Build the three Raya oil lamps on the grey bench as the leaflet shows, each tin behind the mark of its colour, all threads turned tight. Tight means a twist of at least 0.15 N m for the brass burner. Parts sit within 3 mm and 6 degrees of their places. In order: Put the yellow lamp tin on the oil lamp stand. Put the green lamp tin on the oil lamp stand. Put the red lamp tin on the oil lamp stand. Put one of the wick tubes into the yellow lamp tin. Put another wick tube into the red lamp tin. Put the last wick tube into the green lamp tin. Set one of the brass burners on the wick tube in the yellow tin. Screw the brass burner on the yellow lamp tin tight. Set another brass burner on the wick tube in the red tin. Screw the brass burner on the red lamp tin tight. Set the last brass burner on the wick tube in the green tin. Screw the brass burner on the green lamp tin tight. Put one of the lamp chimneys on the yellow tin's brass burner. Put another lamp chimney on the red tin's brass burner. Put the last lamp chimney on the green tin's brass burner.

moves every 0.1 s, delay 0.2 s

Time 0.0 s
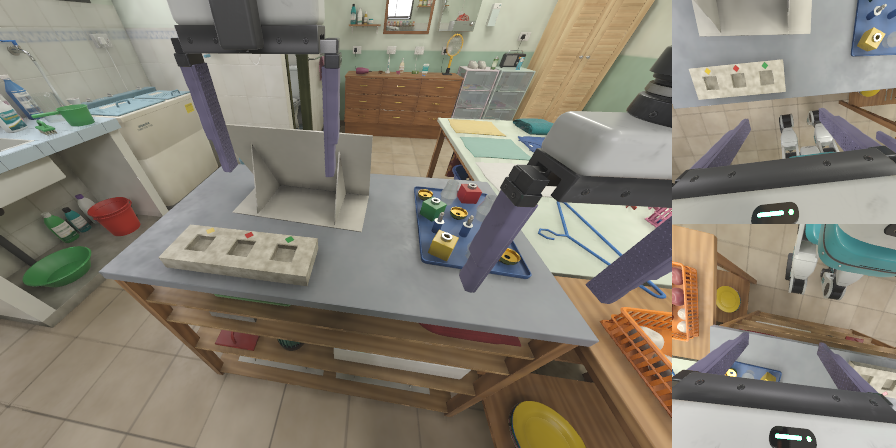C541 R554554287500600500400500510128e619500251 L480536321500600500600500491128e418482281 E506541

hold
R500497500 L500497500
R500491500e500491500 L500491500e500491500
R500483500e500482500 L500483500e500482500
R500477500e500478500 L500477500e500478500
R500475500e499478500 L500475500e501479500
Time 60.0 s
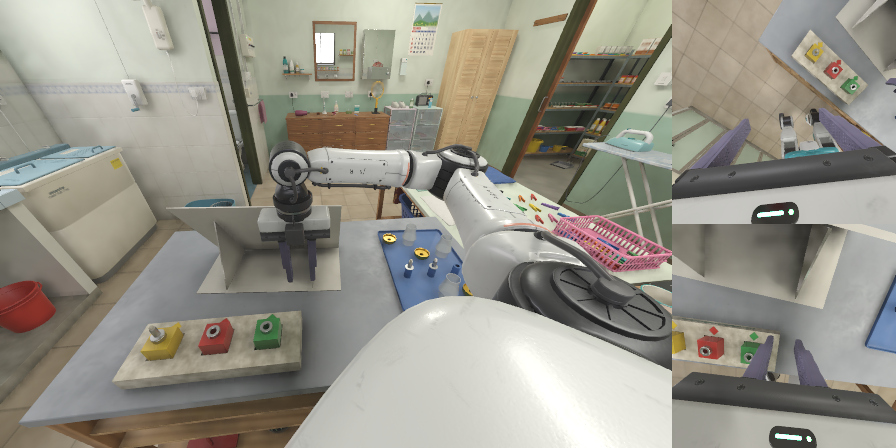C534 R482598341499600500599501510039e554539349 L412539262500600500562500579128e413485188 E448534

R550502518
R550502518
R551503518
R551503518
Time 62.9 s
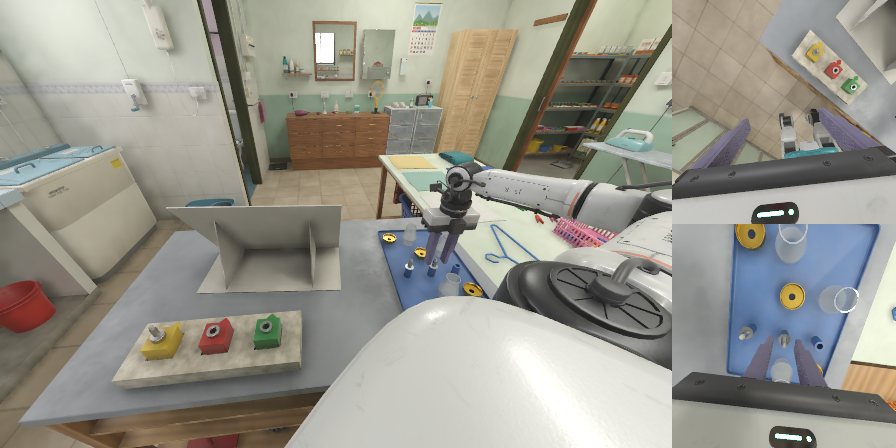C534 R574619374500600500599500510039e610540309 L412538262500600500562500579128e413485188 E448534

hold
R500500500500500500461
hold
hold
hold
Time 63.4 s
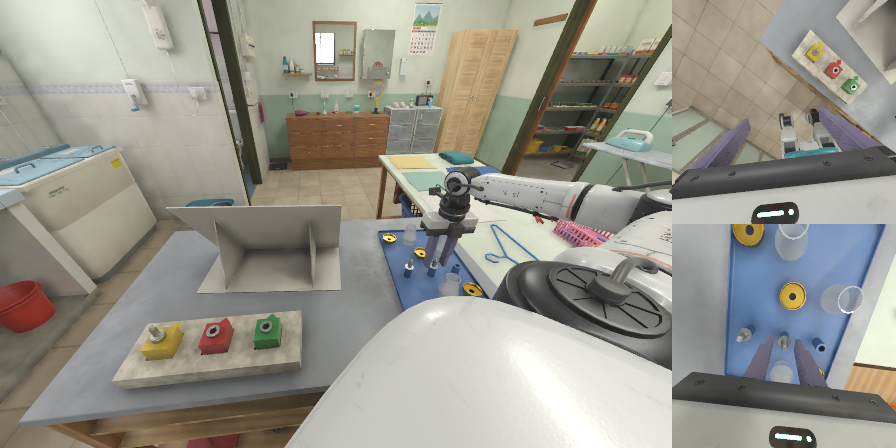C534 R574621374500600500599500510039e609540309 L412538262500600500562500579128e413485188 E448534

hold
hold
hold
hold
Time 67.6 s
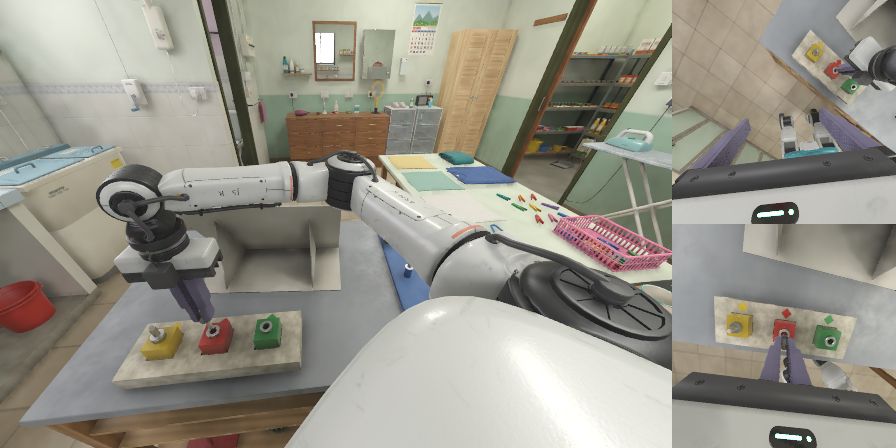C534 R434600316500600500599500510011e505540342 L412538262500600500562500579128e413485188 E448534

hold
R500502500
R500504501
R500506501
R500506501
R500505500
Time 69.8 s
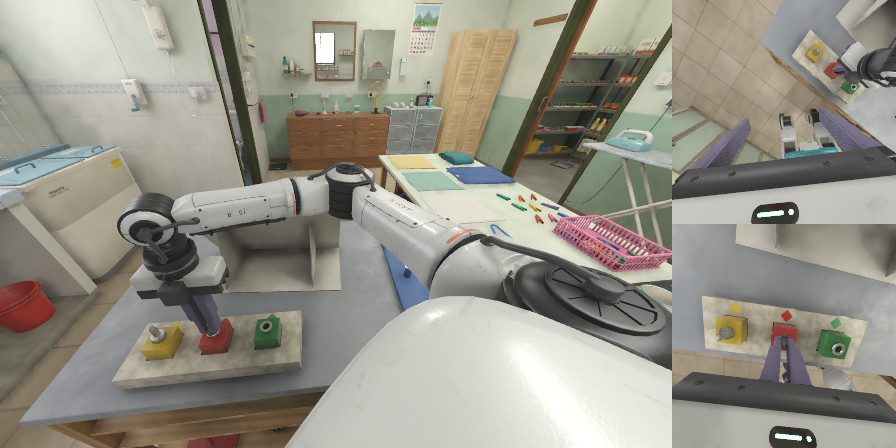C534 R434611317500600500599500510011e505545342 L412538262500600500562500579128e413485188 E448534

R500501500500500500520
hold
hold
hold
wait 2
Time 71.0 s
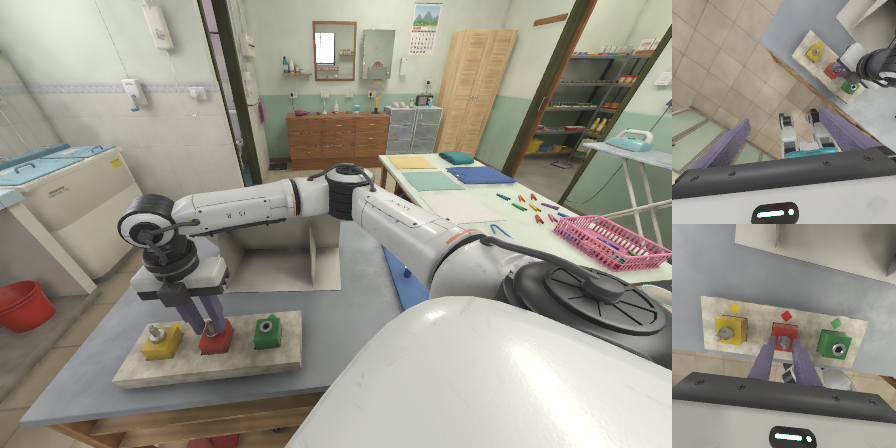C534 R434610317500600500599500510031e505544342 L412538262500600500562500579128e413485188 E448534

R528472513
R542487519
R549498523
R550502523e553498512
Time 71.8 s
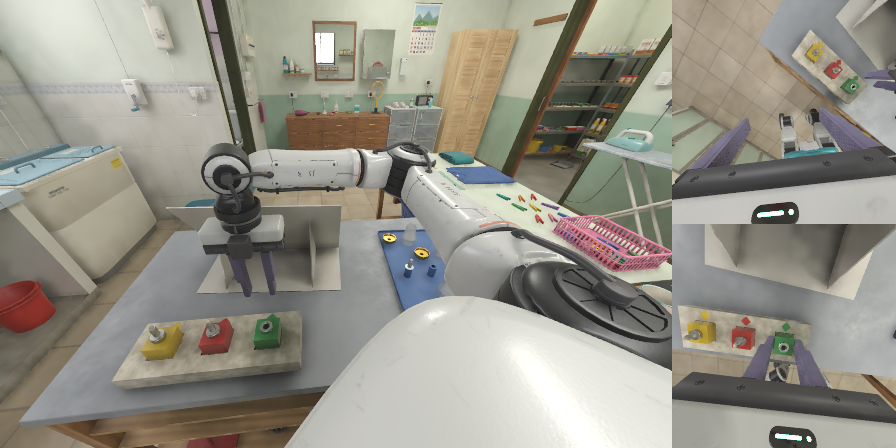C534 R462596330499600500599501510039e535539350 L412538262500600500562500579128e413485188 E448534

R550503523e552500491
R549503523
R549504523
R550504523
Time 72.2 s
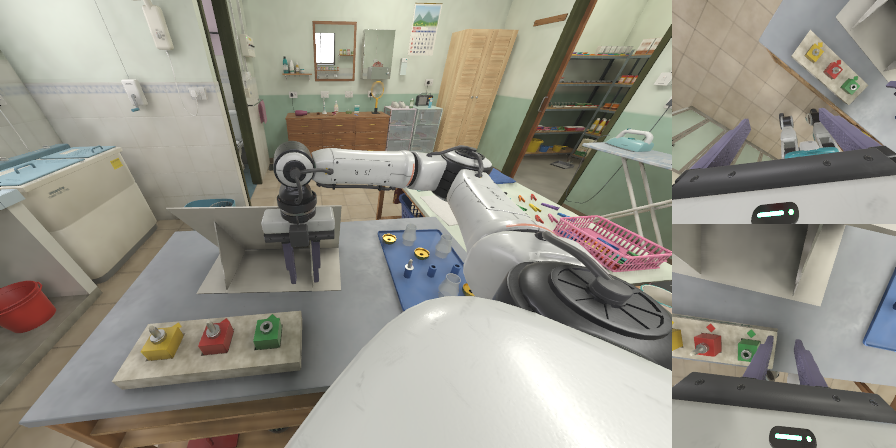C534 R484598340499600500599501510039e559540348 L412539262500600500562500579128e413485188 E448534

R550503523
R549503523
R549503523
R550503523
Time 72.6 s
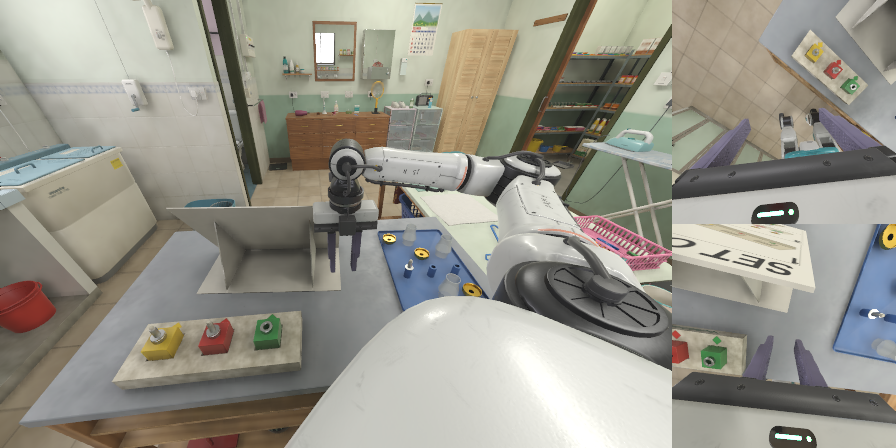C534 R506600350499600500599501510039e581540339 L412539262500600500562500579128e413485188 E448534

R550503523e529500475
R549503523e524502476
R549503523
R549504523
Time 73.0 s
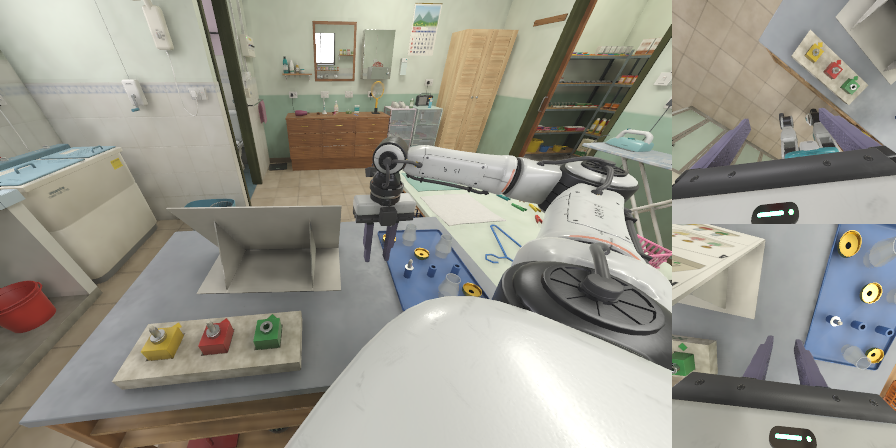C534 R528601360499600500599501510039e596539328 L412539262500600500562500579128e413485188 E448534

R546509521
R539514518
R523519511
R507521504e502502498
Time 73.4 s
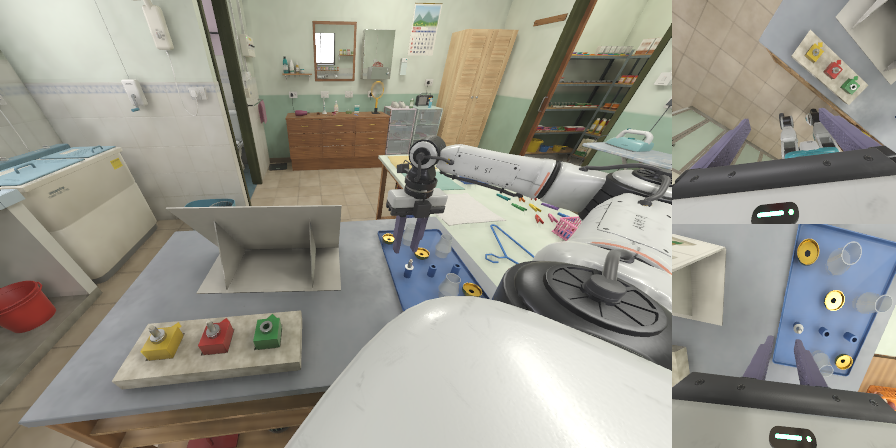C534 R549603370499600499599501510039e604538318 L412538262500600500562500579128e413485188 E448534

R500515500e500503500
R499506500
hold
hold
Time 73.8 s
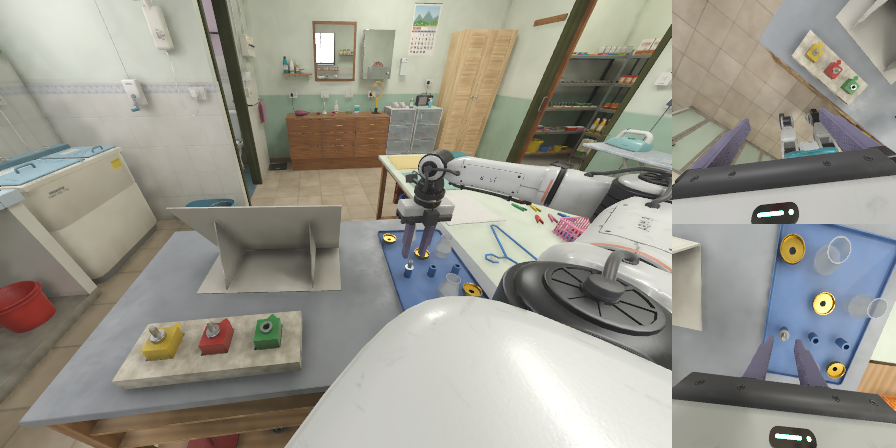C534 R555611373500600500599500510039e605539317 L412539262500600500562500579128e413485188 E448534

hold
R500505500
R500511500
R500517501
R500520501
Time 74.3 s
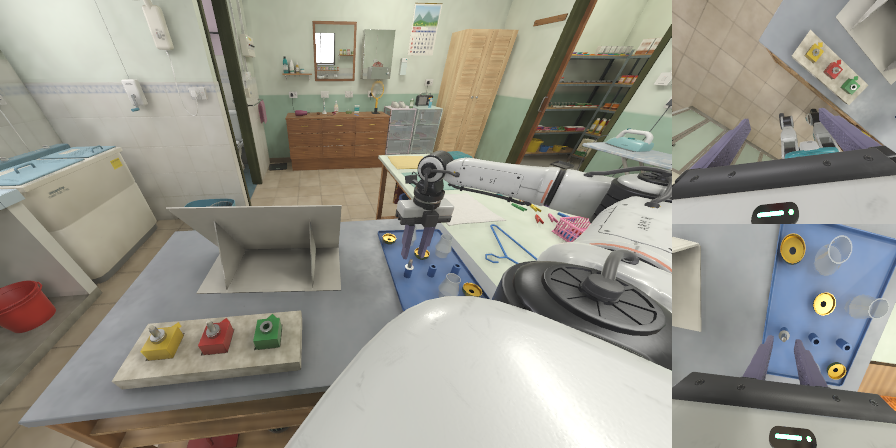C534 R555612373500600500599500510039e605538317 L412538262500600500562500579128e413485188 E448534

R500517500
R500511500
R500505500
hold
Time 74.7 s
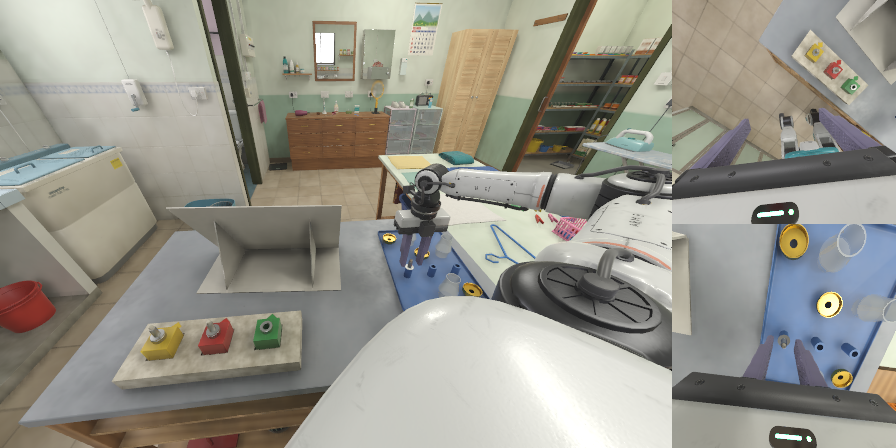C534 R555620373500600500599500510039e604538318 L412538262500600500562500579128e413485188 E448534

hold
R500500500500500500461
hold
hold
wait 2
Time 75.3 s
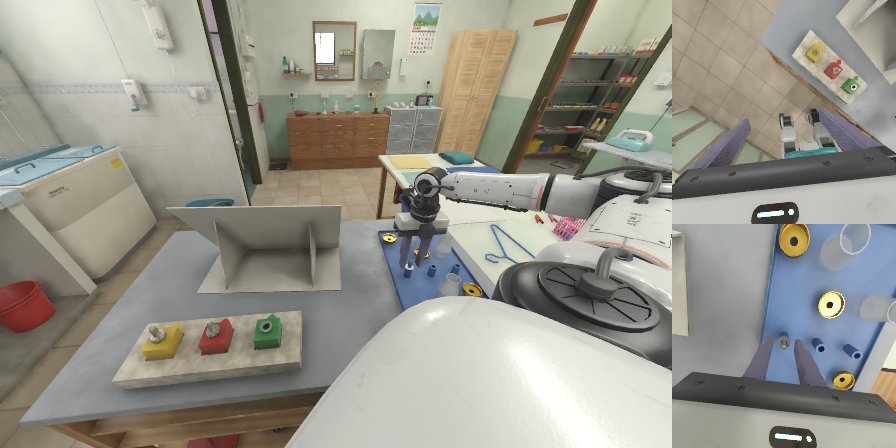C534 R555621373500600500599500510038e604538318 L412538262500600500562500579128e413485188 E448534

hold
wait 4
R500492500
R500482500
R500469500e503503496
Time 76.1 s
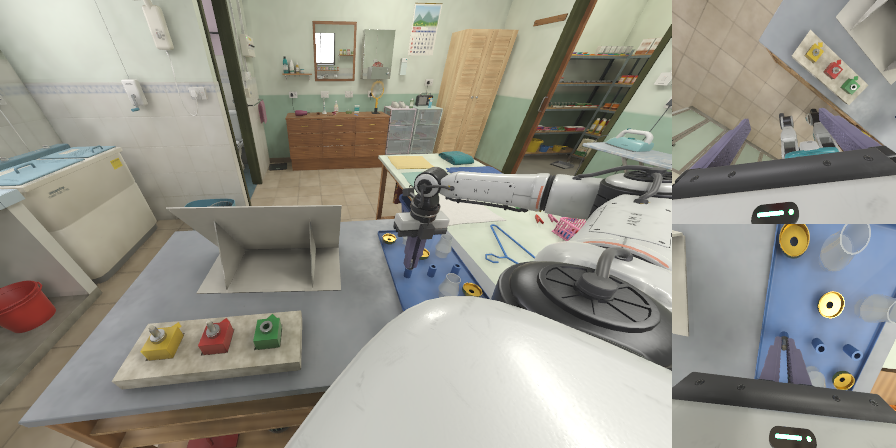C534 R555621373500600500599500510011e604538318 L412538262500600500562500579128e413485188 E448534

R499459499
R490456494
R480460488
R468474481
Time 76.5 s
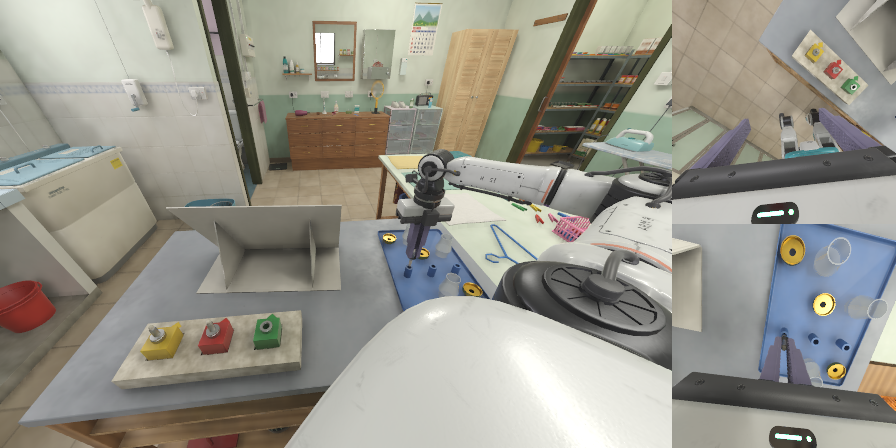C534 R555608373500600500599500510011e605538317 L412538262500600500562500579128e413485188 E448534

R458489476
R454496474
R454497474
R454497474
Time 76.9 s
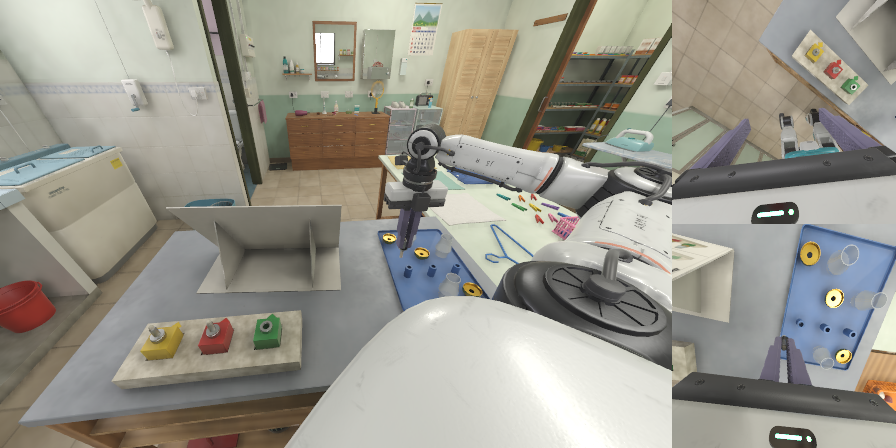C534 R542596365500600500600500510011e602538321 L412538262500600500562500579128e413485188 E448534

R454497473
R454498473
R454498474
R454497474
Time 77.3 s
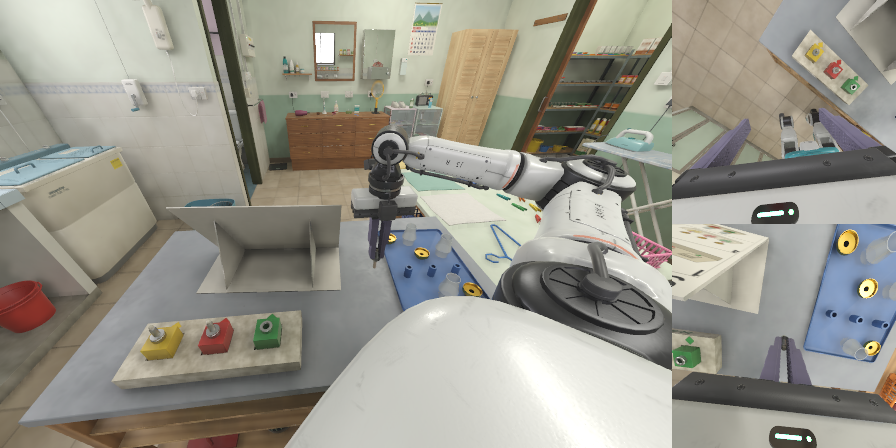C534 R522595354500600500599499510011e592538331 L412538262500600500562500579128e413485188 E448534

R454497474e458499524 Le499500500
R454497474e455497522
R454497474e452498519
R454498474e449497515
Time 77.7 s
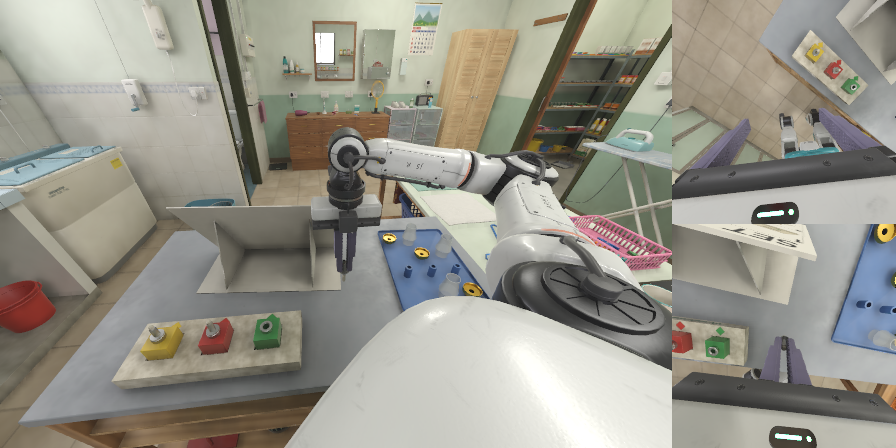C534 R501594342501600500599499510011e575540342 L412538262500600500562500579128e413485188 E448534

R454497474e448498512
R454496474e448499508
R455498474e447497503
R459504476e454498500
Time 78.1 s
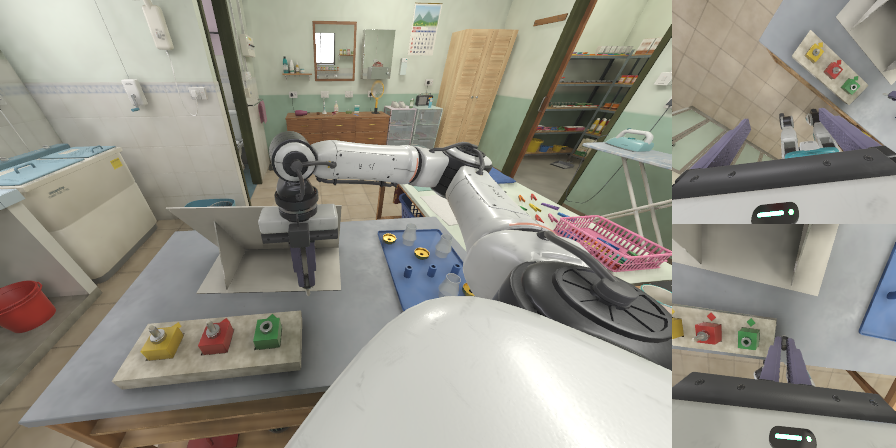C534 R481593331501600500599499510011e552539350 L412539262500600500562500579128e413485188 E448534

R465510480e460502497
R480517488e479507498
R494521496e496509501
R500514500e503507500
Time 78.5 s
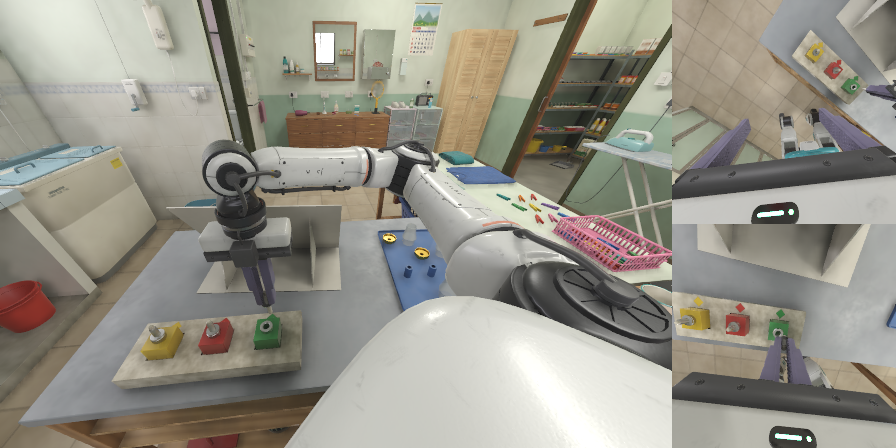C534 R463594320501600500599499510011e531538350 L412538262500600500562500579128e413485188 E448534

R501505501
hold
hold
hold
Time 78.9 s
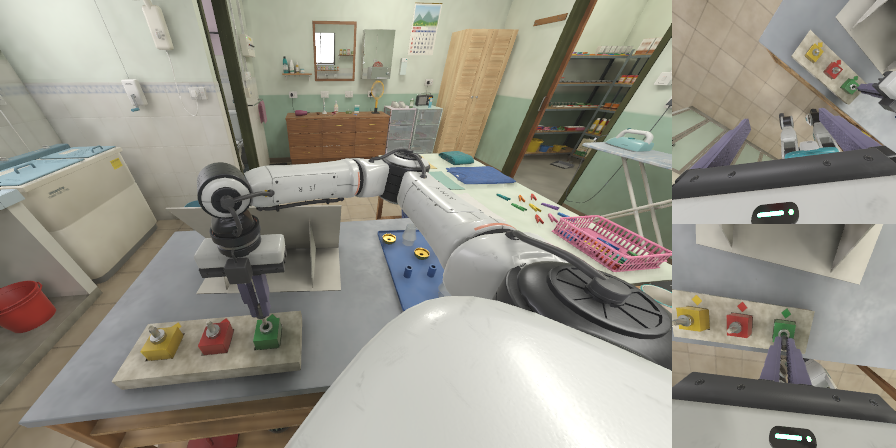C534 R462600319500600500599500510011e530541350 L412539262500600500562500579128e413485188 E448534

R500500500
R500502500
R500505500
R500506500
R500506500
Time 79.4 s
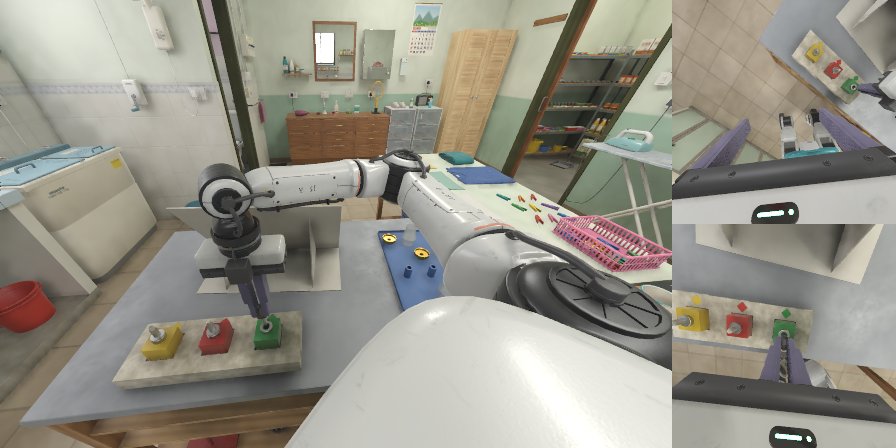C534 R462601319500600500599500510011e530541350 L412539262500600500562500579128e413485188 E448534

R500505500
R500505500
R500506500
R500506500
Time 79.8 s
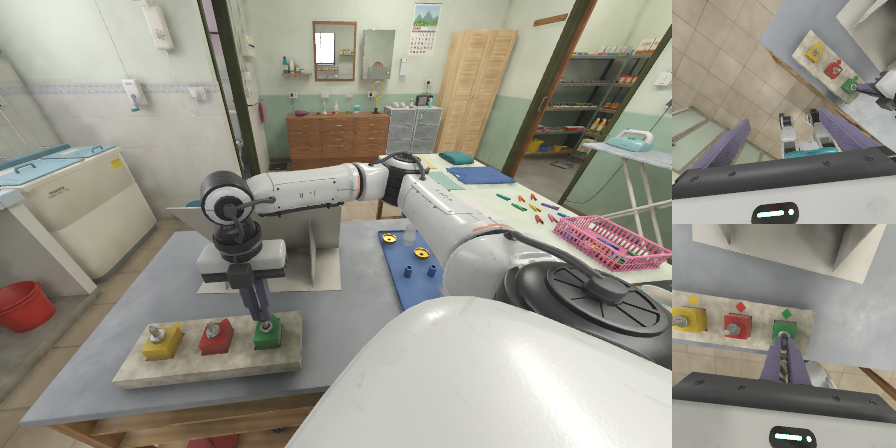C534 R462603319500600500599500510011e530542350 L412539262500600500562500579128e413485188 E448534

R500505500
R500505500
R500506500
R500506500
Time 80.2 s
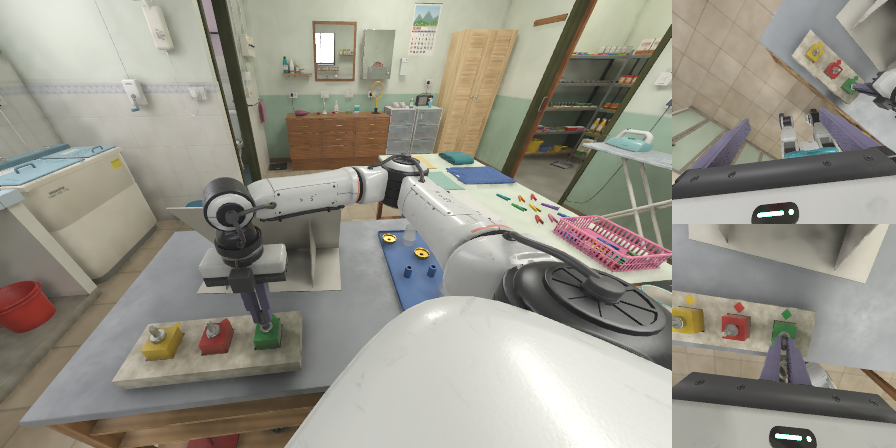C534 R462606319500600500599500510011e530543350 L412539262500600500562500579128e413485188 E448534

R500505500
R500505500
R500506500
R500506500
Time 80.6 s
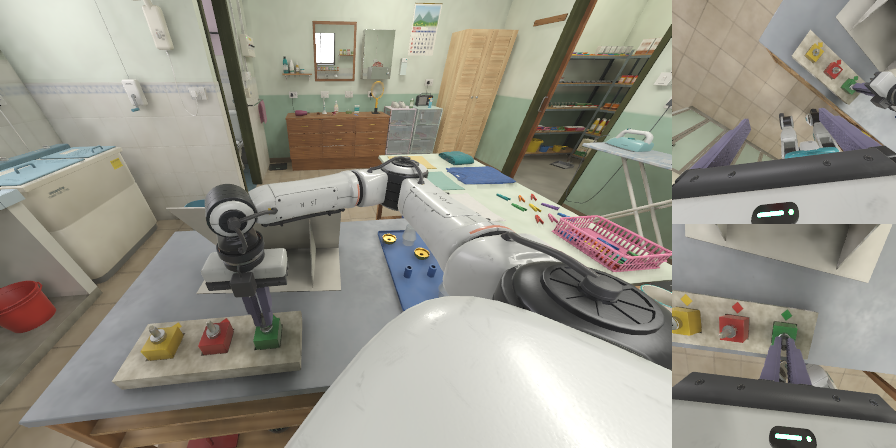C534 R462608319500600500599500510011e530544350 L412539262500600500562500579128e413485188 E448534

R500505500
R500505500
hold
hold
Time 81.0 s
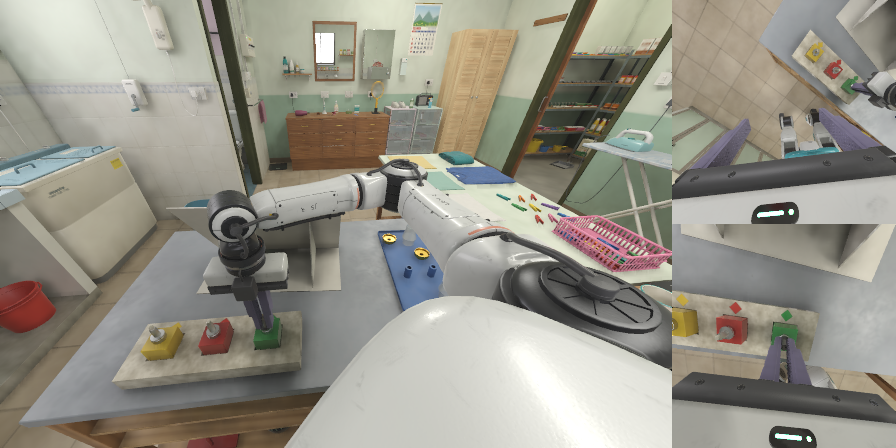C534 R462611319500600500599500510011e530546350 L412539262500600500562500579128e413485188 E448534

R500501500500500500520
hold
hold
hold
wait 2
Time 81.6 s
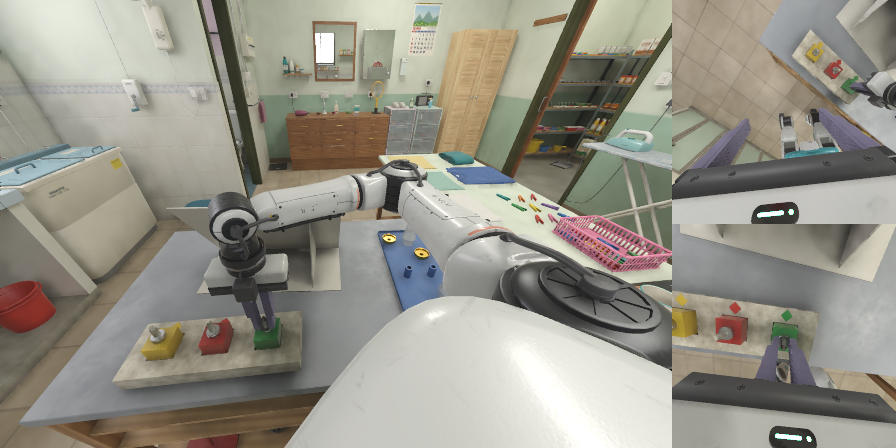C534 R462611319500600500599500510029e530546350 L412539262500600500562500579128e413485188 E448534

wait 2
R500492500
R501482501
R504471502
R510465505500499500537
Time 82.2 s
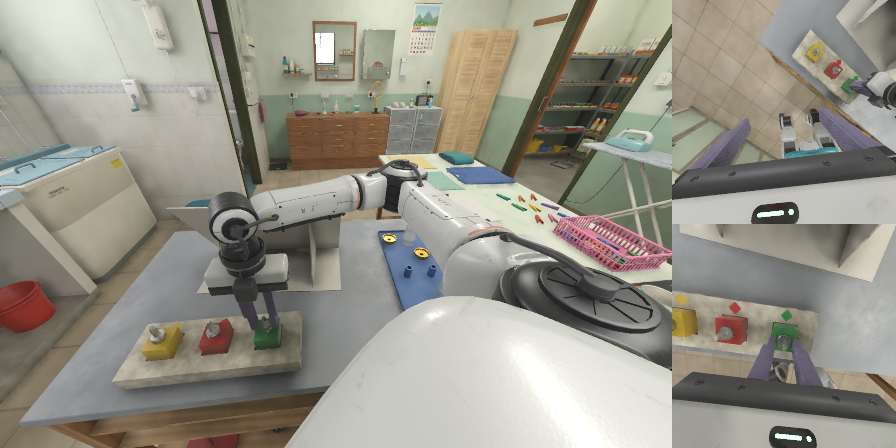C534 R462610319500600500599500510031e530545350 L412539262500600500562500579128e413485188 E448534

R524474512500496500500
R538488519500493499500
R545499523500492499500
R546505523500492500500
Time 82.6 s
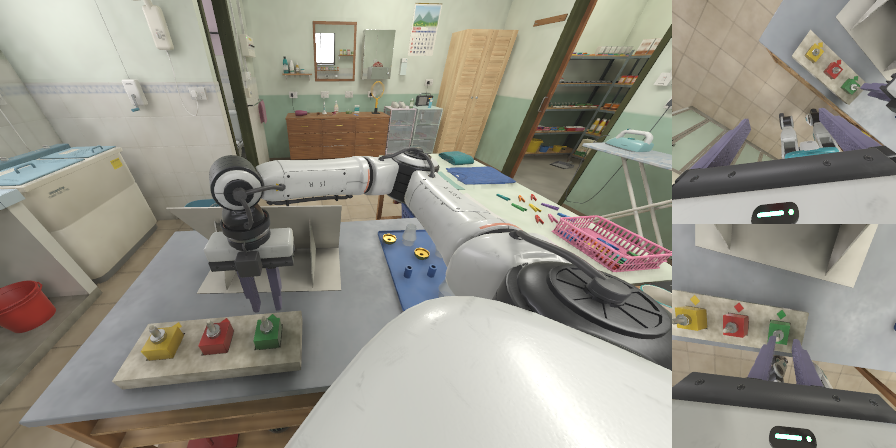C534 R467598322499600500599501513031e536541350 L412539262500600500562500579128e413485188 E448534

R546507523500492500500
R546507523500493499500
R546507524500493499500
R545507524500492499500
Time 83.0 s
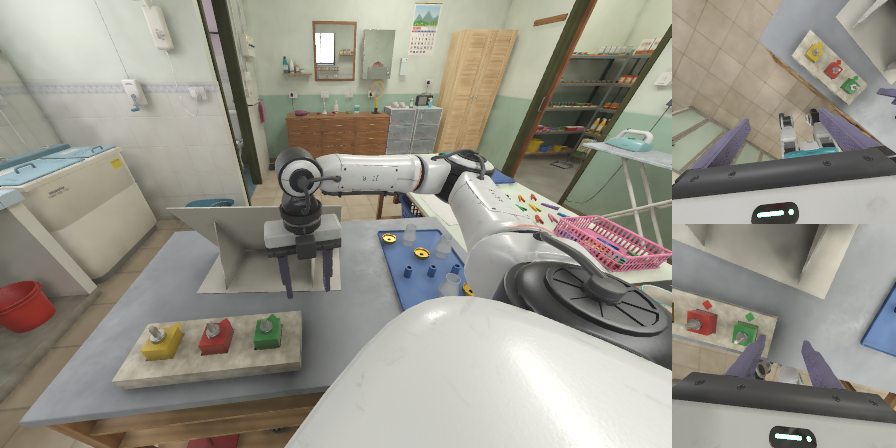C534 R487599332499600500597501525068e560541348 L412539262500600500562500579128e413485188 E448534

R545507525500492499500
R544507526500492500500
R543506527500493500500
R543506528500493499500e530497476
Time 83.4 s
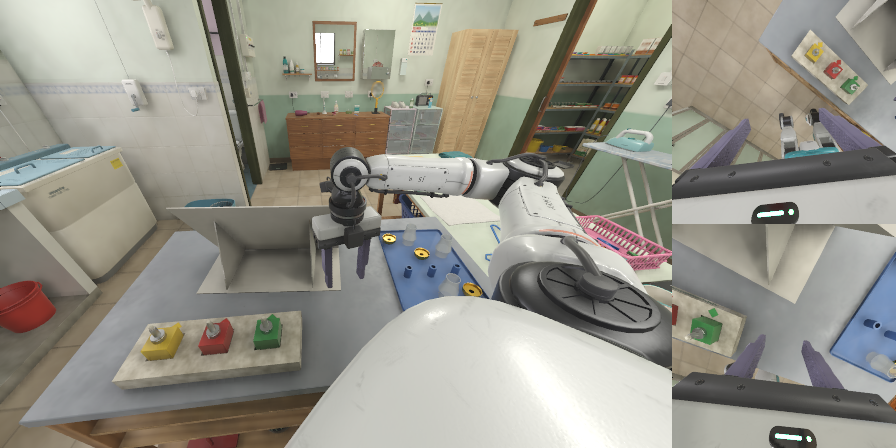C534 R507602343500600500593500536068e582540339 L412539262500600500562500579128e412485188 E448534

R543507530501492499500e525499478
R542507531501492500500e520499479
R541507531500492500500e517499482
R540507531500492499500
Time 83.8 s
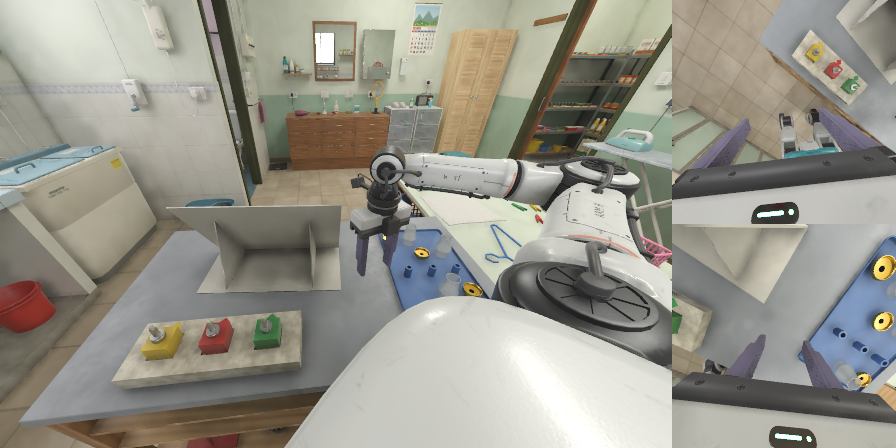C534 R526604355500600500589500546068e596538328 L412538262500600500562500579128e413485188 E448534

R539506533501492500500
R539506534501492500500
R539506534501493499500
R539507534501493499500
